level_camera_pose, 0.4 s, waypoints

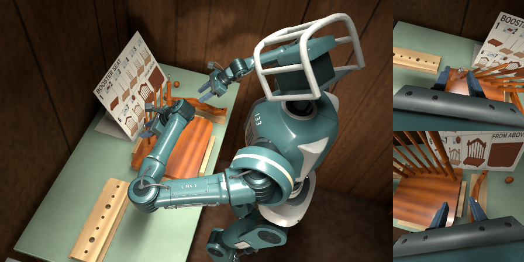R 97 1129 1073, -67 74 -6, -6 3 100, 48. L -113 1024 789, -62 76 18, 28 0 96, 40. Base. Camera 1302, 5 79 61, 100 -7 0
R524782518433574494494503600048 L472756447438576518528500596040 B500500500

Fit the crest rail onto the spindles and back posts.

R514788526470595497513507599048 L478749438438576518528500596046
